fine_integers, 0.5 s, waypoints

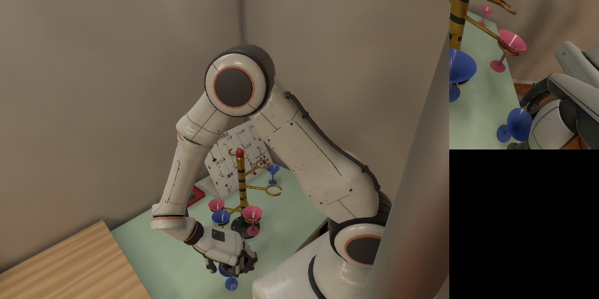R 339 162 98, -1 -2 -100, -48 -88 3, 81, tips 21 15 177, 33 117 178, 9 117 178, -14 57 94, -31 55 85. Base. Camera -106 367 790, 78 -41 -48, -51 -86 -9
33867,16212,9785,30189,-7708,-81,8070,2116,1526,17693,3344,11717,17816,873,11736,17809,-1385,5738,9389,-3061,5517,8498,0,0,0

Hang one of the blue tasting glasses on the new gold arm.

33866,16211,9791,30189,-7710,-85,6519,2127,2410,17700,3346,10808,17824,869,10792,17812,-1385,5738,9089,-2961,5617,8198,10,20,0
